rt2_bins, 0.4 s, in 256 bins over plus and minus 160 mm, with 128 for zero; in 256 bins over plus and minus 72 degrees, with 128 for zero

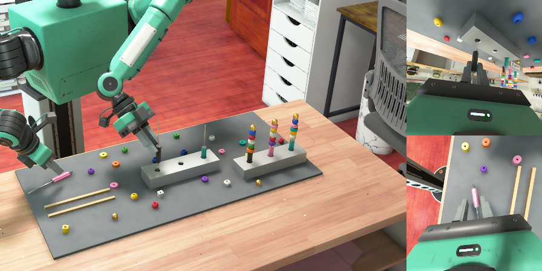R 414 -321 58, -2 53 -85, 100 3 0, 30. L 590 -107 118, 72 17 -68, -24 97 0, 14. Camera 1614 -985 1035, -58 60 -54, 70 71 4

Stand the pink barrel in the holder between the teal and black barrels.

0 128 130 128 128 128 128 186 128 129 128 128 128 128 230
